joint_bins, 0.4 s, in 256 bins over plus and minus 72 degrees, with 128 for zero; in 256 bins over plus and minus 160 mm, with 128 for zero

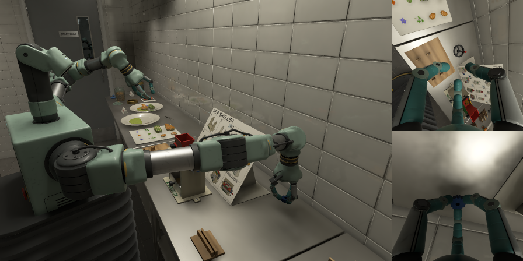R joints 93 30 -113 35 -100 92 93, 664 -399 50, 5 -2 -100, 47 88 1, 22, tips 0 -19 146, 17 10 146, -16 9 146. L joints 131 63 -104 109 -113 92 16, 527 331 328, 56 -11 -82, 83 -2 56, 36, tips 0 26 147, 22 -13 147, -22 -13 146. Torso joints 392. Base. Camera -61 -782 618, 58 73 -37, 78 -63 -2

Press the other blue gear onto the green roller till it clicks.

129 130 128 132 127 128 130 14 128 128 128 128 128 128 128 129 129 128 128 128 128 128 128 128 64 128 128 128 128 128 128 128 128 128 128 128 128 128
